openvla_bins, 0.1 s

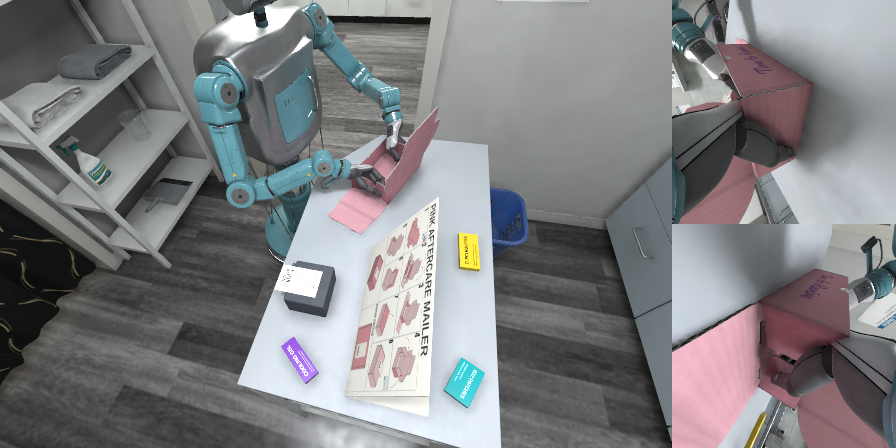R 152 -110 1063, 69 73 3, 63 -61 49, 0, tips 16 37 123, 20 50 124, 5 47 124. L 270 -250 1161, 73 61 32, 53 -79 30, 6, tips 13 -43 123, 21 -64 123, 4 -64 123. Base. Camera 833, -8 -59 -81

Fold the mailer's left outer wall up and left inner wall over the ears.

128 129 130 131 125 130 0 128 128 128 128 128 128 128 128 128 128 128 128 128 128 128 0 128 128 128 128 128 128 128 128 128 128 128 128
